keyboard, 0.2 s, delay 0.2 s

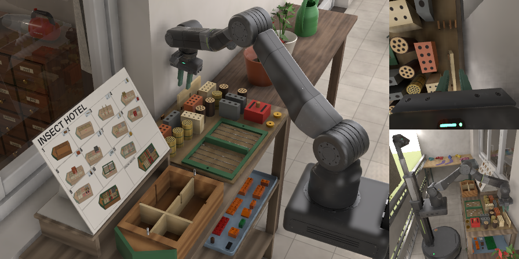R -42 1053 1785, -11 99 6, -87 -12 48, 24. Base. Camera 1995, 0 58 82, 100 0 0

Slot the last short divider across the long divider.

> d1 f11
